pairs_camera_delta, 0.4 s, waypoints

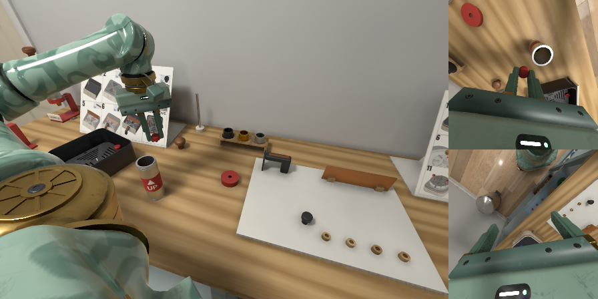R 339 141 -19, 0 80 61, -62 -48 62, 110. L -180 -39 493, 2 80 60, -90 27 -33, 19. Base. Head 52 37. Camera 449, 0 -80 -61

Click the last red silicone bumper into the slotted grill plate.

R: position x=+0 y=+0 z=+0 rotation rx=+0.0 ry=+0.0 rz=+0.0 | L: position x=-143 y=-46 z=+37 rotation rx=+0.5 ry=-12.5 rz=-8.8 grip=-19 | base forward=+0 left=+0 turn_left=+0.0
